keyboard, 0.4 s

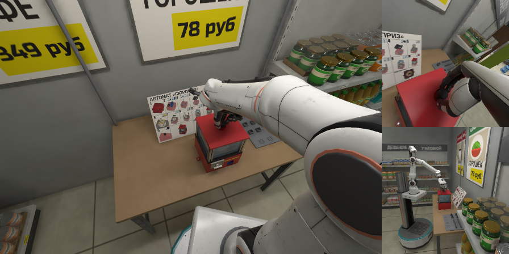R 152 580 516, 0 100 0, 68 0 73, 29, tips 21 37 176, 34 87 178, 9 88 178, -14 57 94, -30 55 85. Base. Camera 868, 0 77 64, 100 0 0

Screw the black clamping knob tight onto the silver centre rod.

> r1 e7 x20 thumb 1 18 -5 index -2 -9 -3 middle -1 -8 -3 ring 0 0 -6 little 1 1 -7
